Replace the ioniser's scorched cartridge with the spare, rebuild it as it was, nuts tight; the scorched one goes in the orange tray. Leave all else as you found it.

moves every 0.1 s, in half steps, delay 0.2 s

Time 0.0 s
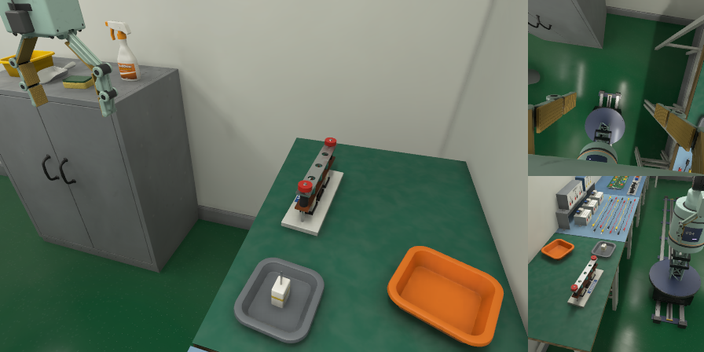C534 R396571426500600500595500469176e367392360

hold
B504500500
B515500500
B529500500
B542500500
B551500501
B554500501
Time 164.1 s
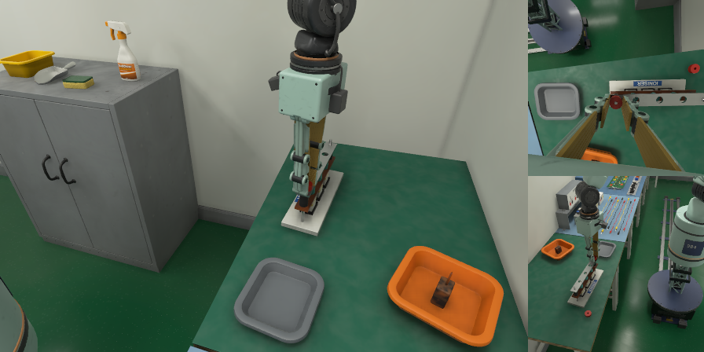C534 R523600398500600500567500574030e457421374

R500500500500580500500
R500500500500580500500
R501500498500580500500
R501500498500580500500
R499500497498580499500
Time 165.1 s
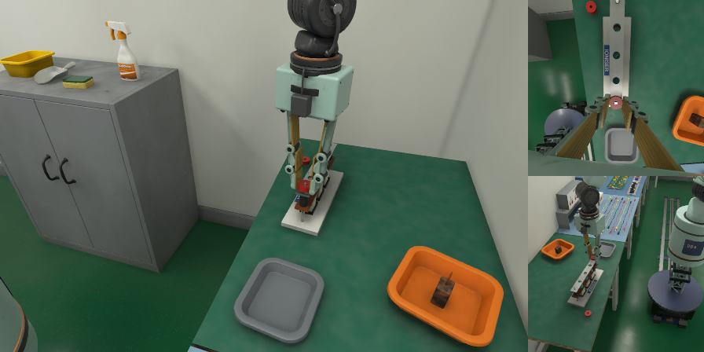C534 R524600398500600500576500436030e457421374

R498500499500580500500
R498500499500580500500
R498500499499580502500
R498500499499578502500
R498500499500580500500
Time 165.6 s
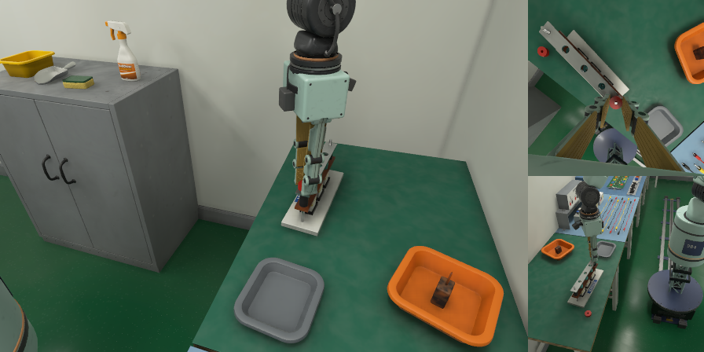C534 R524600398500600500510500401030e457421374

R498500499500580500500
R498500499500580500500
R498500499500580500500
R498500499500580500500
R500500500500580500500
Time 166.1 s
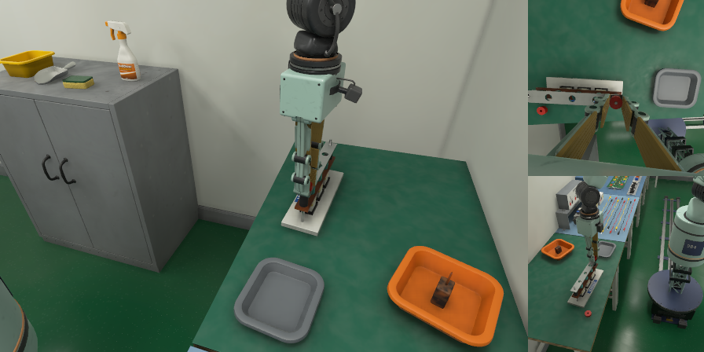C534 R524600398500600500439500421030e457421374

R499500502500580500500
R499500502500580500500
R500500500502580501500
R500500500502580501500
R500500500500580500500
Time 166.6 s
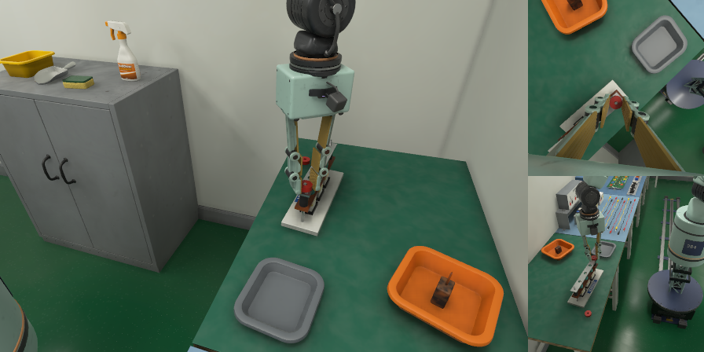C534 R523600398500600500401500486030e457421374

R499500502500580500500
R499500502500578500500
R500500500500580500500
R500500500500580500500
R500500500500564500515
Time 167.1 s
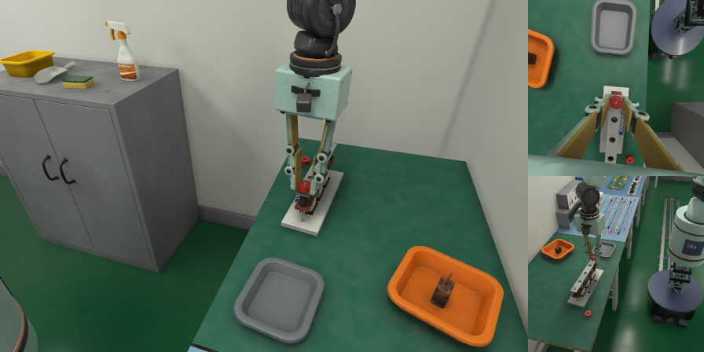C534 R523600398500600500419500558030e457421374

R500500500500532500500
hold
R500500500500500500500
hold
hold
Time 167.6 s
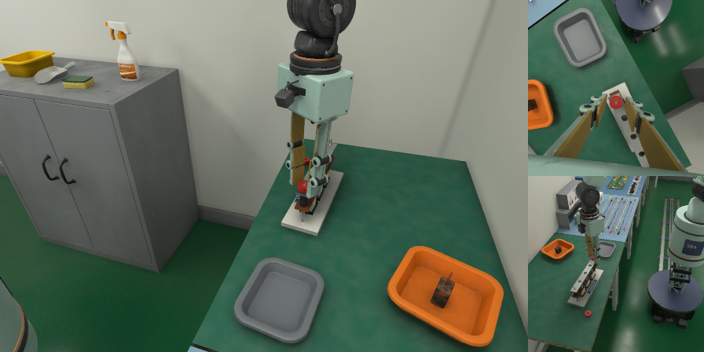C534 R523600398500600500446500584046e457421374

R500482500500484500500
R501464503500466500500
R502456516500452500500
R506464533500442500500
R507476549500436500500
R507488560500430500500
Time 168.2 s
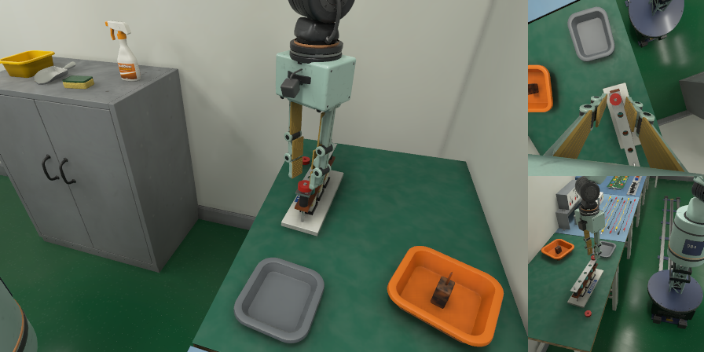C534 R524593401500600500425500566046e453417375

R509500567500428500500
R509504565500428500500
R511506566502428501500
R509512565502430501500
R507516564503430499500
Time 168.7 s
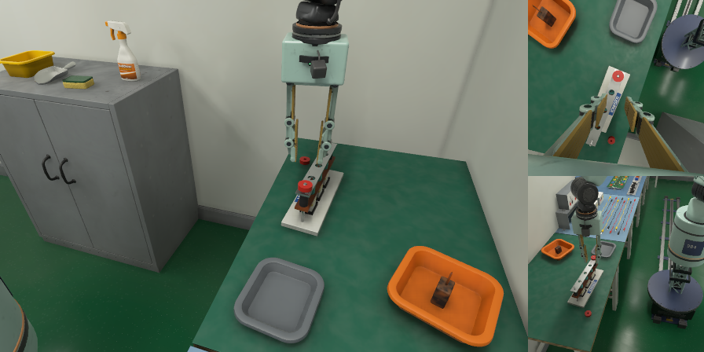C534 R526591417500600499400500504046e453421384

R508514564503428499500
R508516562503428499500
R510520563503430499500
R510522563503430499500
R508524562503428499500
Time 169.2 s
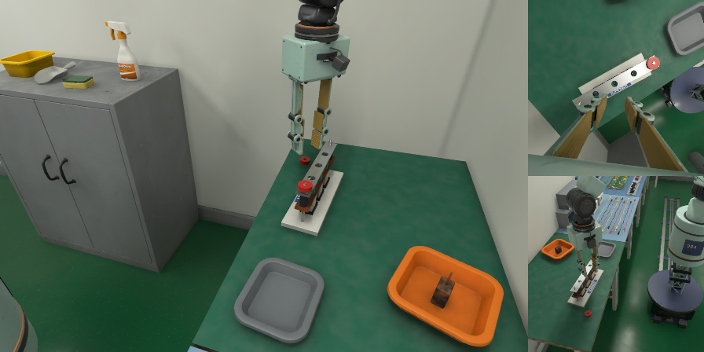C534 R528595435500600499420499440046e456429395

R506524561503428499500
R507528560503428499500
R510532559503428499500
R508532558503430499500
R507534555503430499500
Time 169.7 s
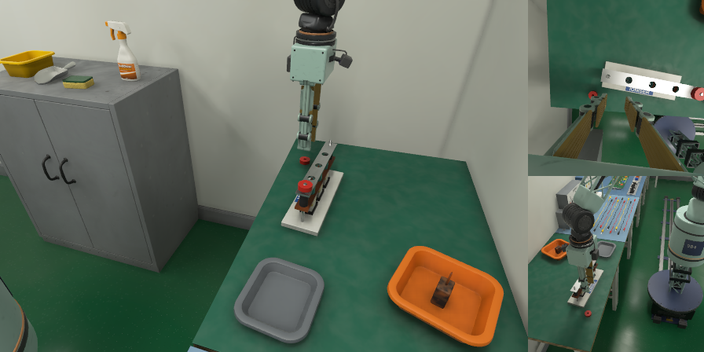C534 R531602452499600499477499403046e459439406

R506540553503428499500
R506546546503428499500
R507548540503430499500
R503546528503440497500
R502540516503454497500
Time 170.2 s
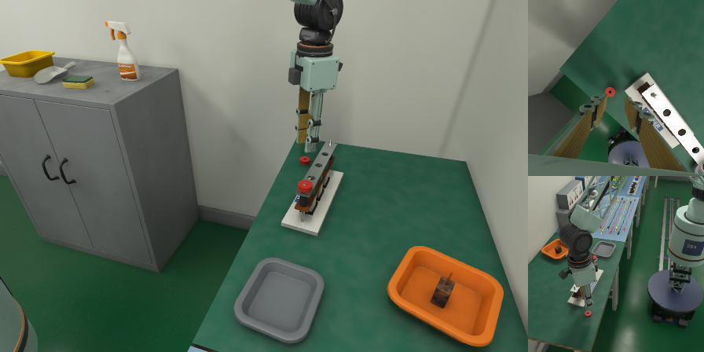C534 R533613466499600499544500410046e463451416

R500522504503476499500
hold
R501498498501500498500
R500500500
hold
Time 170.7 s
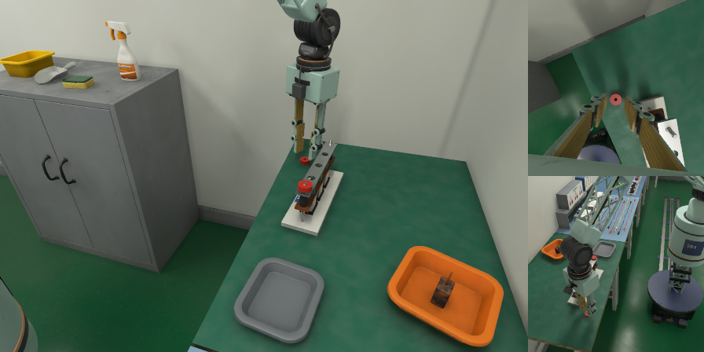C534 R533620469499600500567500426046e464454418

hold
hold
R500516500
R498530499
R500536500
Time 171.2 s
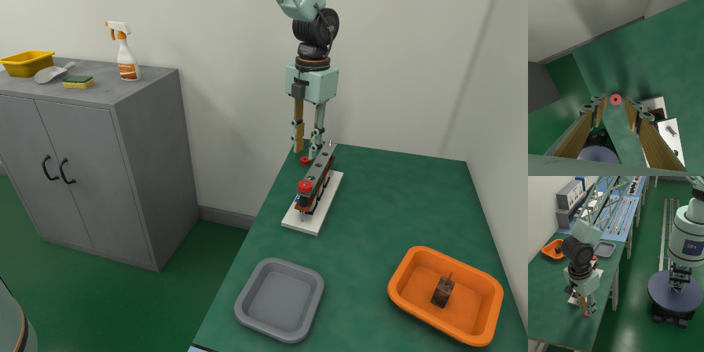C534 R533621469500600500567500426046e464455418

R500526500
R500514500
hold
hold
R500500500500500500460
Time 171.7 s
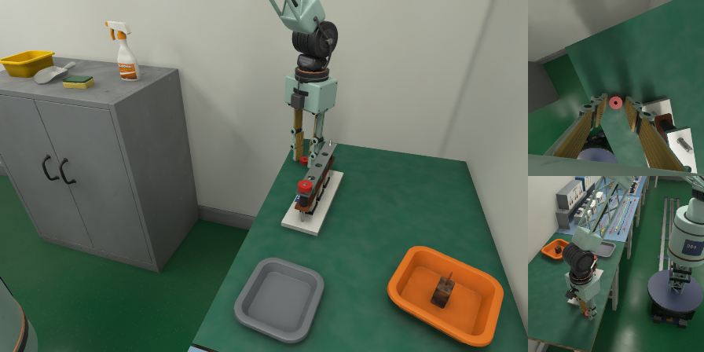C534 R533627469500600500567500426046e466458420

R500500500500500500460
R500500500500500500460
R500500500500500500460
R500500500500500500467
hold
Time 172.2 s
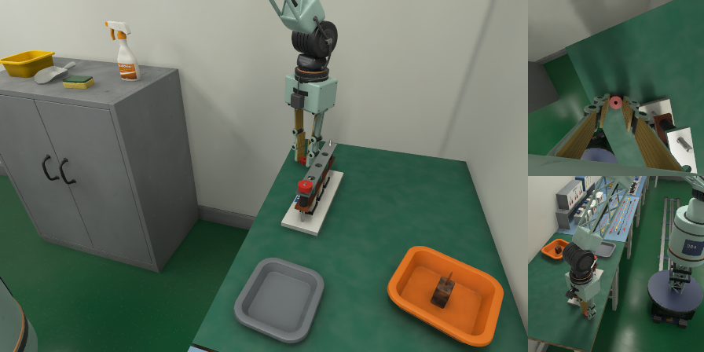C534 R533627469500600500567500426029e466458420

hold
hold
R500486500500482500500
R500470500500464500500
R501458498500448500500
R501458498500436500500
